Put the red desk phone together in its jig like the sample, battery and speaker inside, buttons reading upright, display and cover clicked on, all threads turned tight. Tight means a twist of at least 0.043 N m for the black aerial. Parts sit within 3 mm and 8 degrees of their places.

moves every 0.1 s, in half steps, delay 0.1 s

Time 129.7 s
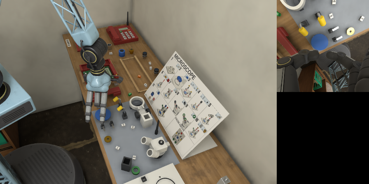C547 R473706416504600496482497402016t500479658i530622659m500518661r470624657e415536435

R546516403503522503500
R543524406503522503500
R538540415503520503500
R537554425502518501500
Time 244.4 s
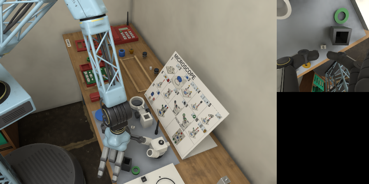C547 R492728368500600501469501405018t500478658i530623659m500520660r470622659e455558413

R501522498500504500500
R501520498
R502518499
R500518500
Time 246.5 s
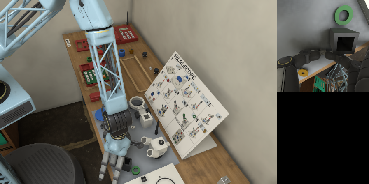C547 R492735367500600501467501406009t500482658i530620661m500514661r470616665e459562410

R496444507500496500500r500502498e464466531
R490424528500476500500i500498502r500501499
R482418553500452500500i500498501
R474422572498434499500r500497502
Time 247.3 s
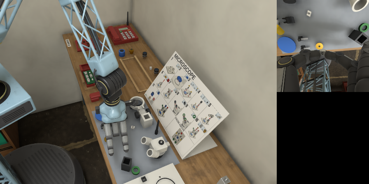C547 R484706391501600500537499407009t500482659i530614666m500514661r470613666e429539422

R470480585500424500500
R472492588500422500500
R470496587500424500500
R470496587500424500500
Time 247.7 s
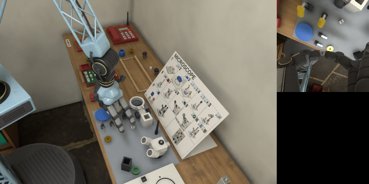C547 R478703409501600499581498442009t500482659i530616664m500514661r470611668e419534423

R470496587500424500500
R472498588500424500500
R472500586501424498500
R472502586502424499500
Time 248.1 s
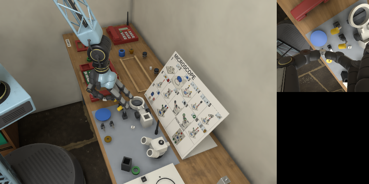C547 R472703428502600499600498495009t500482659i530616664m500514661r470611668e414532425

R470502585502424501500
R472504586500424500500
R472510588502424499500
R472518586502424499500
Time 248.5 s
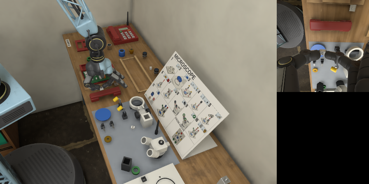C547 R466704446503600501587497549009t500482659i530616664m500514661r470611668e412532428

R473524584502424499500
R472528586502424501500
R470528585502426501500
R472528586502426501500
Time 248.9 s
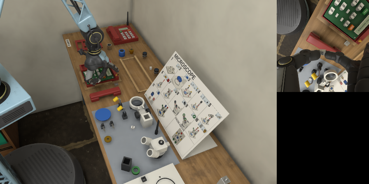C547 R460710464502600502548497588009t500482659i530616664m500514661r470611668e417536433

R472528588504424501500
R472528586504424501500
R473526584502424499500
R475530578502430499500
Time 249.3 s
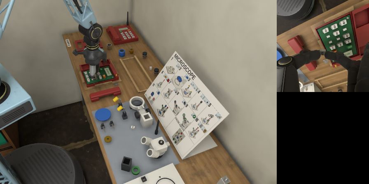C547 R455716483500600504493496600009t500482659i530616664m500514661r470611668e422542440

R478534568502440501500
R486540546502460501500
R493538525502480501500
R497526510502492501500
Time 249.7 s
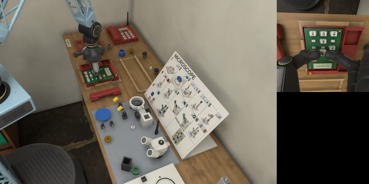C547 R451724494498600504462496593009t500482659i530616664m500514661r470611668e428549448

hold
hold
hold
R501500498t500503498
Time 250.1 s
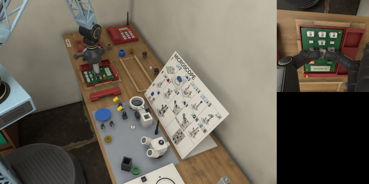C547 R451725494498600505461495592009t500482659i530616664m500514661r470611668e429550448

R501504498500502500500
R501508496500504500500i500499500r500499500
R501512498
R501512498r500498501
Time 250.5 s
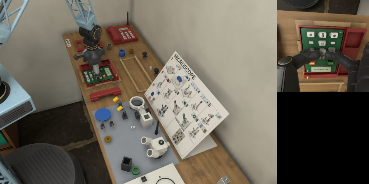C547 R451726493498600505463495593009t500482658i530613667m500515661r470610668e430551449

R500510500
R500510500
R500508500
hold
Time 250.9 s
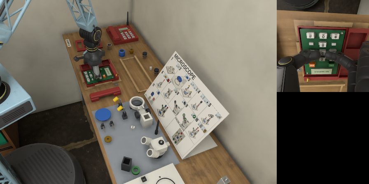C547 R451729493498600505463495593009t500482658i530610669m500515661r470609669e431552450

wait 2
Ri500505496r500499500
Rt500501499i500503498m500498499
Rt500499500i500501500m500500501r500501500
Rm500501500r500501500
Rt500499500
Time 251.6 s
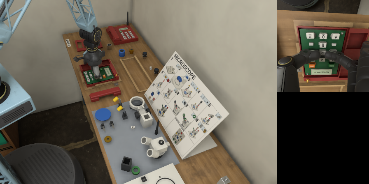C547 R451729493498600505463495593010t500482658i530610669m500515661r470609669e431552450

Rt500498500i500499501m500502500
Rt500499500i500505496m500502500r500506496
Ri500509493r500509493
hold
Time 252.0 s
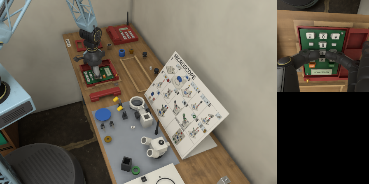C547 R451729493498600505463495593013t500480658i530613666m500516661r470613666e431552450

R502484501500502500500m500501500r500505496
R506458502500508500500m500501499
R521446506500526500500i500503498r500503498
R540454512499552502500i500504497r500504497
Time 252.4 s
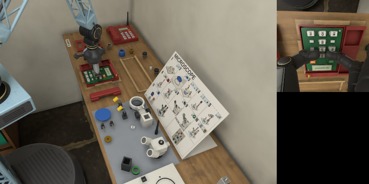C547 R453721494499600505471495596014t500480658i530619662m500517660r470619662e427548447

R555474518501568504500i500504496r500505496e488496507
R559490520501574504500i500503497e496508520
R559498520501574504500i500502498m500499500r500503497
R561502520501574502500i500503497
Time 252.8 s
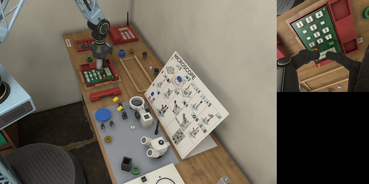C547 R465718498498600506522495597014t500480658i530620661m500517660r470623658e426549449

R559502520501574502500
R559500520501574502500i500505496
R559500518501574502500i500503497
R559502518502574501500
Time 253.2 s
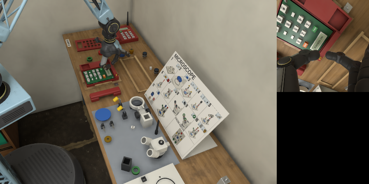C547 R478718502500600507570495571013t500480658i530621660m500516660r470624657e427553455

R557502519502574501500i500505496
R557502519502574501500i500505496
R559500520504574499500
R559502520502574499500
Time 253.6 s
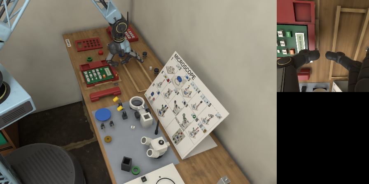C547 R490719506503600508597495524013t500480658i530623658m500516660r470624657e426558463

R559502520502574499500
R556502521502574499500
R557500519503574497500
R557502519503574497500
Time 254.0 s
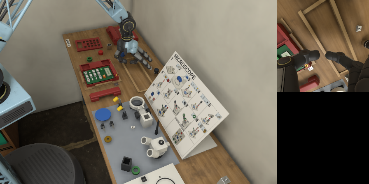C547 R502719510508599507595495470013t500480658i530624657m500516660r470624657e424565473

R559502520503574497500
R559502520503574497500
R559502520501574496500
R559502520501574498500
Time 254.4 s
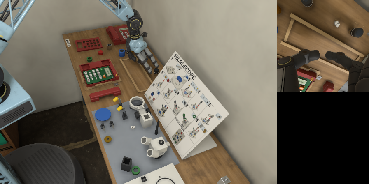C547 R515719514512599503566494425013t500480658i530624657m500516660r470624657e422575484

R558502522501574496500e490570555
R559502520501574496500e493574552
R554508520501570496500
R553518518501564496500
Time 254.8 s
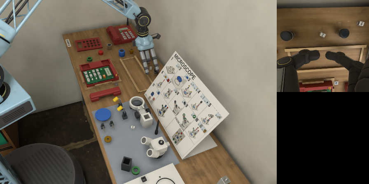C547 R527720518514599497518494402013t500480658i530624657m500516660r470624657e421590494

R542530513499550496500
R527536508499534498500
R513530504501518498500
hold
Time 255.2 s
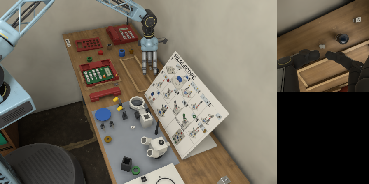C547 R533727520514599492490493401013t500480658i530624657m500516660r470624657e425603498

hold
hold
hold
R501510498500500500500t500498499m500503500
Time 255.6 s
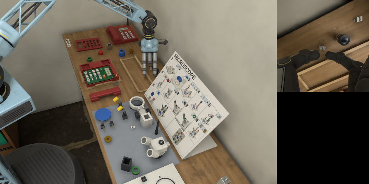C547 R533727520514599493490494401013t500480658i530624657m500516660r470624657e424603498

R502520499500502500500
R502526499500504500500t500498500
R502524499500504500500t500499500
R501520498
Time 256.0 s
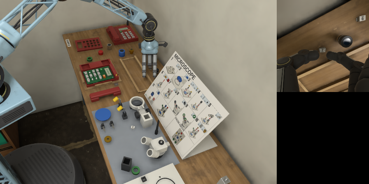C547 R534731520514599492488494401017t500479658i530624657m500519660r470624657e426606499

R500518500
R498518499
R498516499
R501510498
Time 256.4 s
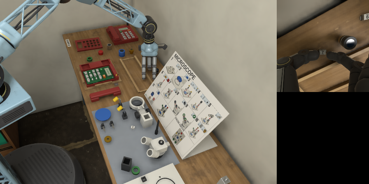C547 R533735519514599492488494401017t500479658i530624657m500519660r470624657e427608499

hold
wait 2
Rt500504500m500497500
Rt500505500m500495500
hold
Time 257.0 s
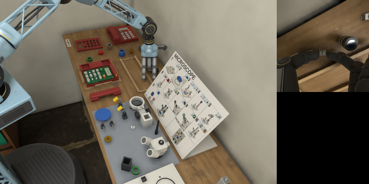C547 R534736519514599492488494401015t500480658i530624657m500518660r470624657e427608499

Rt500504500m500495500
Rt500498500m500499500
Rt500499499i500498501m500498498r500498503
Ri500497503m500498498r500496504
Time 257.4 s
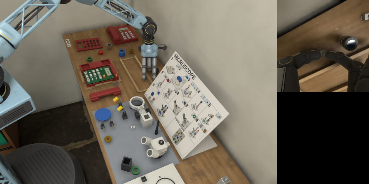C547 R534735519514599492488494401010t500482658i530624657m500515661r470624657e427608499

Rt500501499i500495504m500498499r500495504
Rt500502500i500494505r500494505
Ri500497502r500495504
Ri500502498
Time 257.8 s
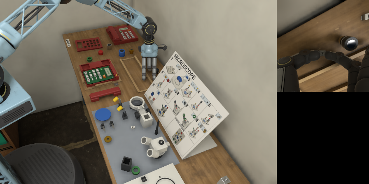C547 R534736519514599492488494401010t500482658i530615665m500515660r470619662e427608499

R496486499i500505496m500497499r500497503
R490462497t500502499i500504497r500496503
R465448492500494500500i500503498
R432454484500488500500r500500499
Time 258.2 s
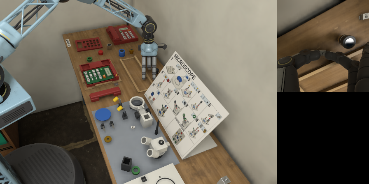C547 R532731519514599492488494401010t500482658i530616664m500515660r470614666e423602498

R402466477500484500500r500499501
R393474474500484500500r500498501e424422496
R392480472498484501500
R390482471498482501500
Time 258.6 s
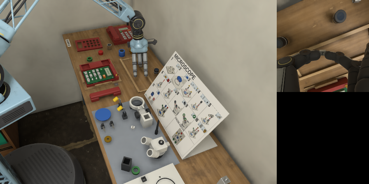C547 R513724514515599495499495400010t500482658i530617664m500515660r470612667e408585497

R389480473498482501500
R390482471499484502500
R391486474499484502500
R392490472498482501500
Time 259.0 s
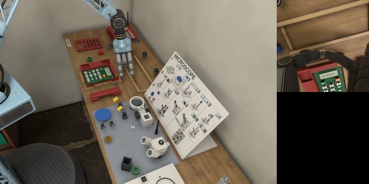C547 R489720509516599497512495401010t500482658i530617663m500515660r470611667e395569491

R389492473498482501500
R389494473498482501500
R392494472499482502500
R392494472499482502500
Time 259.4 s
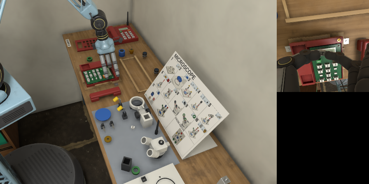C547 R466718503516599498525494403010t500482658i530617663m500515660r470611667e384557483

R399502474500484500500
R409516477498486499500
R434530482498490501500
R463538491
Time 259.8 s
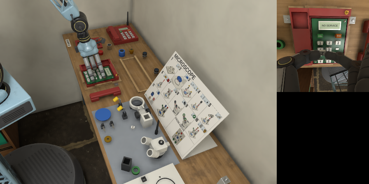C547 R446720498517599500536494407010t500482658i530617663m500515660r470611667e378552479

R487532496
R496516499
hold
hold
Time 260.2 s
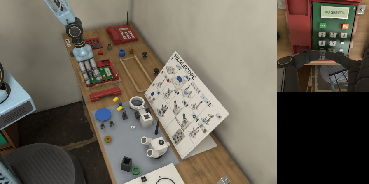C547 R443725497516599500537493407010t500482658i530617663m500515660r470611667e381553480

hold
R502502501500498500500i500499501r500499501
R502508501r500498501
R501512502500498500500i500498501m500496499r500498502
R499512502r500498501
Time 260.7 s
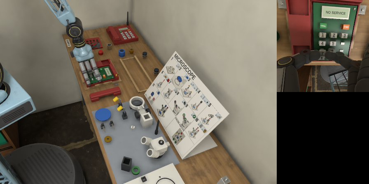C547 R443726497516599500538493408010t500482658i530617664m500515660r470610668e382554481

R500510500
R501510498
R500508500
hold
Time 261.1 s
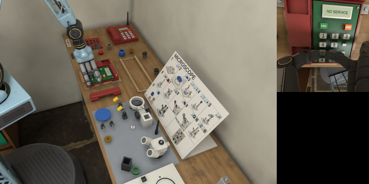C547 R443729498516599500538493408010t500482658i530610669m500514661r470608669e384555482

R500500500
hold
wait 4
Ri500505496m500497498
Rt500501499i500502499m500499499
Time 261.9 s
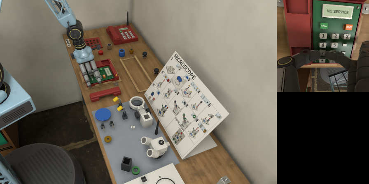C547 R443729498516599500538493408010t500482658i530609669m500514661r470608669e384555482

R500498500t500499500i500501500m500501500
hold
Rt500498500m500501500
Ri500506495m500503500r500507496
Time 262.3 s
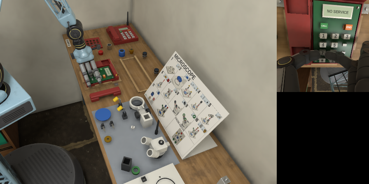C547 R443728498516599500538494408011t500481658i530609669m500515661r470608669e384555481

R501498498t500499500i500511492m500502500r500511493
R504476499502498501500r500512491
R513454500501496502500t500501500i500508494r500508493
R543446502504492507500i500505496r500506495e502478473
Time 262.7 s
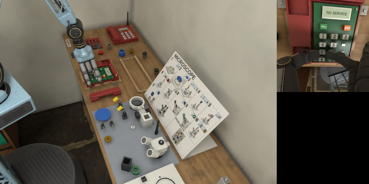C547 R444724498515599501539495408014t500480658i530617664m500517661r470620661e382552478

R577456506505486512500i500505496e542488477
R600472507506482514500i500505495r500502498e574502482
R605484506506480514500i500505495e589512487
R605490506506480516500i500505496r500501499e597522489
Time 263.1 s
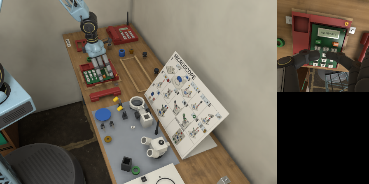C547 R462717499506600505550502414013t500481658i530620661m500517661r470622660e395552475

R612490508508480517500i500505496r500503497e602528488
R617490508507478519500r500503497e603538491
R617490508505478518500r500504496e603546491
R617492508505478518500i500501499e600554492
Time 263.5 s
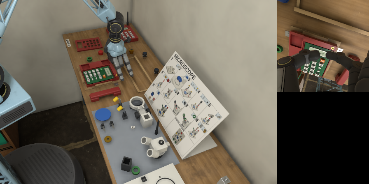C547 R485715500491599509562512423013t500481658i530623658m500517661r470621661e416560473

R617492508505478518500
R617492508503478518500
R616494510503480518500
R608502509504482516500
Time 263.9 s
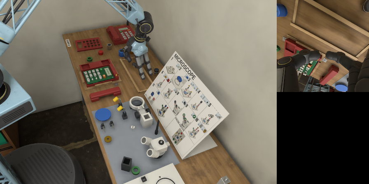C547 R509713502477597508571522434013t500481658i530623658m500517661r470621660e436575472

R598512506502482515500
R569526506501486511500
R541536504
R516530503502498501500
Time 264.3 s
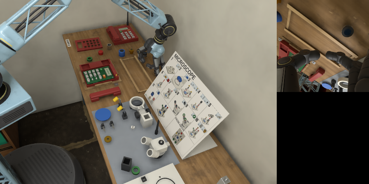C547 R525718503468595505575529441013t500481658i530623658m500517661r470621660e451592470

hold
hold
hold
hold
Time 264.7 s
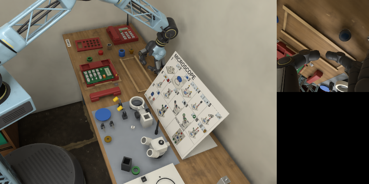C547 R525720503468595506576529441013t500481658i530623658m500517661r470621660e452593470

hold
R502504501
R504508501
R504510501
R504510501
